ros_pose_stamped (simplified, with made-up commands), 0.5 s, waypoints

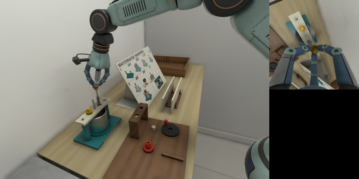R 654 210 234, 30 12 -95, 74 -66 15, 18, tips 0 -17 146, 15 9 145, -15 9 146. Base. Camera 170 538 498, 56 -68 -48, -79 -61 -6
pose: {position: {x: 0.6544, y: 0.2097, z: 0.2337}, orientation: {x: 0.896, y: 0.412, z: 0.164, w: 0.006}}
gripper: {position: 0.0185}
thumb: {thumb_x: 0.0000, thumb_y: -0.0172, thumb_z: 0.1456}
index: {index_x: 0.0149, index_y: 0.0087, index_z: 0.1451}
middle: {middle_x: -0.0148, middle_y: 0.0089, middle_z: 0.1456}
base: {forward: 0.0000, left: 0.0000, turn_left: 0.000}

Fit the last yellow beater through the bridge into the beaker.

pose: {position: {x: 0.6545, y: 0.2099, z: 0.2003}, orientation: {x: 0.896, y: 0.412, z: 0.165, w: 0.006}}
gripper: {position: 0.0036}
thumb: {thumb_x: 0.0000, thumb_y: -0.0147, thumb_z: 0.1442}
index: {index_x: 0.0118, index_y: 0.0069, index_z: 0.1436}
middle: {middle_x: -0.0123, middle_y: 0.0076, middle_z: 0.1441}
